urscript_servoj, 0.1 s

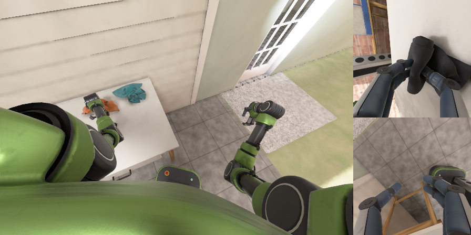R joints 19 12 107 17 -82 156, 561 -348 947, 0 0 -100, -99 -15 0, 45, tips 0 -32 145, 12 31 147, -12 31 147. L joints 51 28 60 -5 -101 158, 305 578 846, -71 -40 -58, 51 28 -81, 8, tips 0 22 145, 12 -4 146, -12 -2 147. Torso joints 658. Base. Camera 97 16 1645, 47 11 -88, 22 -97 0
servoj([0.3245, 0.2018, 1.8683, 0.2977, -1.4325, 2.7246]) # right
rq_move(164) # right
set_thumb([0.000, -0.032, 0.145]) # right
set_index([0.012, 0.031, 0.147]) # right
set_middle([-0.012, 0.031, 0.147]) # right
servoj([0.8884, 0.4826, 1.0501, -0.0900, -1.7656, 2.7519]) # left
rq_move(238) # left
set_thumb([0.000, 0.022, 0.145]) # left
set_index([0.012, -0.004, 0.146]) # left
set_middle([-0.012, -0.002, 0.147]) # left
set_torso([0.658])
set_base([0.000, 0.000, 0.0000])

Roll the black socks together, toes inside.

set_thumb([0.000, -0.032, 0.146]) # right
set_index([0.012, 0.030, 0.147]) # right
set_middle([-0.012, 0.030, 0.147]) # right
servoj([0.8888, 0.4763, 1.0656, -0.0885, -1.7661, 2.7512]) # left
rq_move(255) # left
set_thumb([0.000, 0.012, 0.142]) # left
set_index([0.012, 0.004, 0.143]) # left
set_middle([-0.012, 0.006, 0.143]) # left
set_base([0.000, 0.000, -0.0004])
